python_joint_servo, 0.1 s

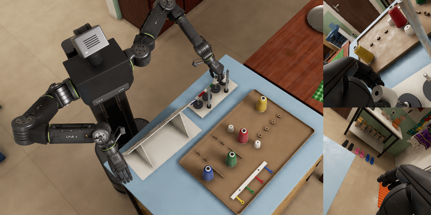R joints 130 38 -115 108 84 -67 72, 534 -118 396, 0 0 -100, 100 0 0, 81, tips 13 -10 103, 18 89 104, 3 90 105, -11 90 102, -24 88 86. L joints 75 133 -113 121 58 -19 28, 204 560 133, 0 3 -100, -93 -37 -1, 22, tips 13 -20 104, 20 -55 105, 5 -55 105, -8 -36 47, -18 -35 43. Torso joints 741. Base. Camera 1179 -143 1763, -51 18 -84, 49 86 -11
right.servo_j([2.262, 0.655, -2.003, 1.894, 1.472, -1.177, 1.252])
right.gripper.move(0.081)
right.move_thumb(0.013, -0.010, 0.103)
right.move_index(0.018, 0.089, 0.104)
right.move_middle(0.003, 0.090, 0.105)
right.move_ring(-0.011, 0.090, 0.102)
right.move_little(-0.024, 0.088, 0.086)
left.servo_j([1.304, 2.326, -1.979, 2.104, 1.020, -0.333, 0.492])
left.gripper.move(0.022)
left.move_thumb(0.013, -0.020, 0.104)
left.move_index(0.020, -0.055, 0.105)
left.move_middle(0.005, -0.055, 0.105)
left.move_ring(-0.008, -0.036, 0.047)
left.move_little(-0.018, -0.035, 0.043)
torso.move(0.741)
base.move(0.000, 0.000, 0.000)

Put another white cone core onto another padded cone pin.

left.servo_j([1.309, 2.325, -1.985, 2.103, 1.013, -0.335, 0.495])
left.gripper.move(0.008)
left.move_thumb(0.013, -0.032, 0.101)
left.move_index(0.019, -0.050, 0.104)
left.move_middle(0.005, -0.050, 0.104)
left.move_ring(-0.008, -0.035, 0.048)
